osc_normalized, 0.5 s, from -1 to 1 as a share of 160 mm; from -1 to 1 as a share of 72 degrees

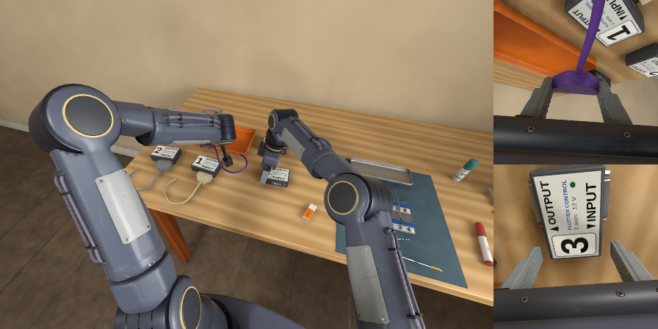R 571 188 38, -3 17 -98, -98 -19 0, 84. L 558 388 123, 50 50 -71, -71 71 0, 54. Camera 47 34 643, 63 27 -73, 40 -92 0

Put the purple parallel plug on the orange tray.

[0.009, -0.273, 0.501, 0.000, 0.000, 0.000, -0.53, 0.590, 0.351, -0.069, 0.005, -0.003, 0.234, 0.20]
